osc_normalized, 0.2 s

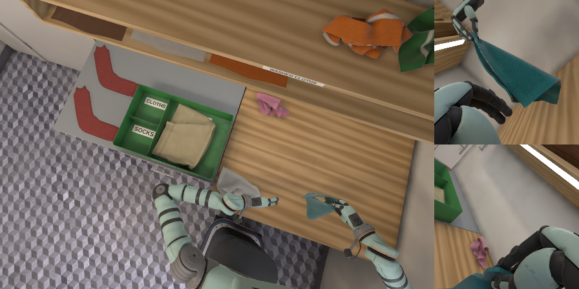R 483 -182 1117, 25 24 -94, 67 66 34, 0, tips 13 33 105, 18 44 106, 2 40 106. L 415 10 932, 28 -50 -82, -40 72 -57, 48, tips 12 -9 104, 17 -70 105, 4 -69 105. Base. Camera 343 229 2073, 19 8 -98, 39 -92 0

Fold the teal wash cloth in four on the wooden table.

[0.000, 0.000, 0.000, 0.000, 0.000, 0.000, 1.00, 0.000, 0.000, 0.000, 0.000, 0.000, 0.000, 0.000, 0.000, 0.000, 0.000, 0.000, 0.000, 0.000, 0.000, 0.000, -0.19, 0.000, 0.000, 0.000, 0.000, 0.000, 0.000, 0.000, 0.000, 0.000, 0.000, 0.000, 0.000]
